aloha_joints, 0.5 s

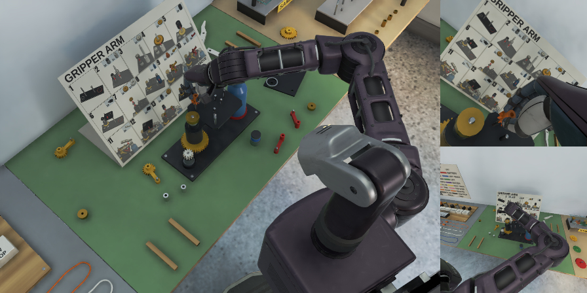R joints 94 34 -96 102 59 -61 63, 562 -27 187, 4 6 -100, 96 29 6, 6, tips 12 29 104, 20 47 105, 5 49 104, -9 36 47, -18 35 42. Torso joints 609. Base. Camera -52 250 1022, 46 -26 -85, -50 -87 0
[1.644, 0.586, -1.675, 1.786, 1.027, -1.062, 1.097, 0.08, 0.012, 0.029, 0.104, 0.020, 0.047, 0.105, 0.005, 0.049, 0.104, -0.009, 0.036, 0.047, -0.018, 0.035, 0.042, 0.609, 0.000, 0.000, 0.000]

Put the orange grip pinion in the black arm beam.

[1.579, 0.583, -1.698, 1.784, 0.943, -1.026, 1.133, 0.00, 0.014, 0.038, 0.102, 0.018, 0.041, 0.103, 0.005, 0.045, 0.103, -0.009, 0.036, 0.047, -0.018, 0.035, 0.042, 0.611, 0.000, 0.000, 0.000]
